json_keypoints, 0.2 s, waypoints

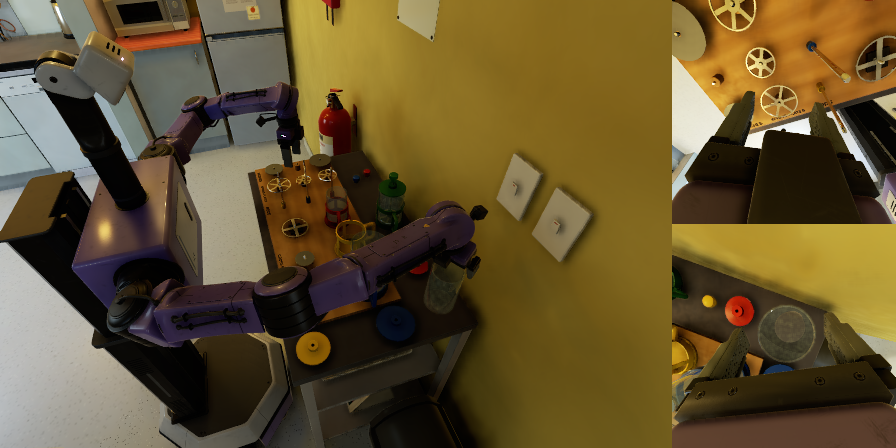R 726 -238 159, 36 22 -91, 50 -86 0, 94. L 449 335 158, -1 -1 -100, -51 -86 1, 71. Base. Camera 322 -675 818, 18 69 -70, 96 -29 -3
{"right": {"points": [682.0, -263.8, 267.9, 697.0, -188.6, 159.3, 754.4, -287.2, 159.0]}, "left": {"points": [449.2, 335.4, 277.8, 425.2, 295.6, 158.2, 472.0, 373.6, 157.4]}, "base": [0.0, 0.0, 0.000]}

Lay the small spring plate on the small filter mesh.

{"right": {"points": [682.0, -263.8, 268.1, 697.0, -188.7, 159.5, 754.4, -287.2, 159.2]}, "left": {"points": [471.4, 358.6, 216.8, 448.9, 319.3, 96.7, 494.3, 398.1, 96.8]}}
